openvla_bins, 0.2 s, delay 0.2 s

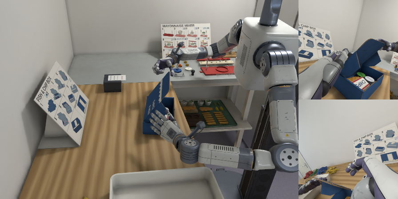R 85 -144 1357, 8 76 -65, -94 -15 -30, 66, tips 15 7 125, 24 88 126, 6 88 125, -10 40 66, -21 39 59. L 109 117 1126, 19 -1 98, 81 56 -16, 29, tips 55 -104 74, 26 -143 97, 4 -153 102, -18 -144 97, -40 -123 85. Base. Camera 797, 1 -86 -51

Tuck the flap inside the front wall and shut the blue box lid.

121 122 124 142 98 135 171 128 128 128 128 128 128 128 128 128 128 128 128 128 128 128 128 144 124 109 134 168 78 128 128 128 128 128 128 128 128 128 128 128 128 128 128 128 128 128 128
